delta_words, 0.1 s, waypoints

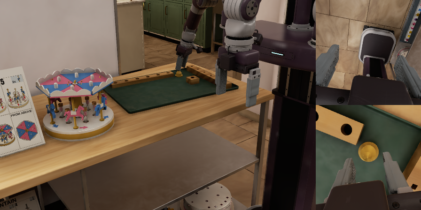R 111 605 1917, -22 97 12, 50 0 87, 48. L 192 359 881, 0 100 0, -58 0 81, 94. Base. Camera 1466, -1 40 92, 100 2 0

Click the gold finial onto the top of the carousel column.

R left 6 down 22 away 2 tipleft 1 L right 0 B499500500
